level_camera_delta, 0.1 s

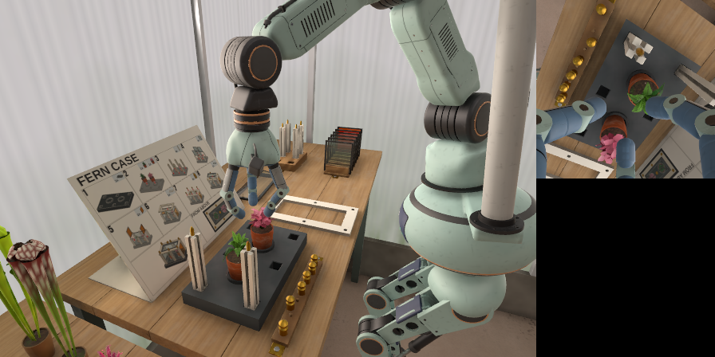R -32 285 498, -2 100 -1, -91 -1 41, 40, tips 0 -28 146, 25 14 147, -24 14 146. Base. Camera 504, -1 42 91, 100 2 0

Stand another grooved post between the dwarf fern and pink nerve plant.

R510499553500500500499t500501500i500500500m500500500 B500500500
